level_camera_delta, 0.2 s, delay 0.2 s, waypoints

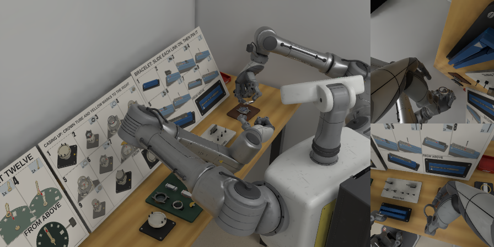R 227 1023 1539, 13 69 -71, -63 61 48, 19, tips 16 25 122, 17 74 124, 7 48 71, -11 45 63. L 224 1021 1427, -22 -2 98, -88 -43 -21, 30, tips 14 -18 122, 16 -83 123, 7 -47 80, -11 -43 71. Base. Camera 1120, 0 59 81, 100 0 0

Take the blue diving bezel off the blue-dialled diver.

R503496497484503499485t500503499i500497499m500500502r500500501 L511501510506508509501t500500500i500500500m500500500r500500500 B500500500
